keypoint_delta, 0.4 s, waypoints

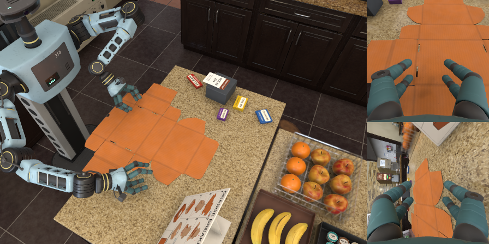R -155 934 445, 84 43 34, -30 88 -37, 61, tips 19 -39 131, 19 39 131, -19 39 131, -19 -39 131. L -247 953 825, 64 69 -33, -46 0 -89, 60, tips 19 39 131, 19 -38 131, -19 -39 131, -19 38 131. Base. Camera 1883, -1 80 60, 100 1 0

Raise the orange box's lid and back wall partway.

R525541487500447505510471545t500499500i500500500m500500500r500500500 L446529483494504496498505504t500500500i500500500m500501499r500500500 B500500500
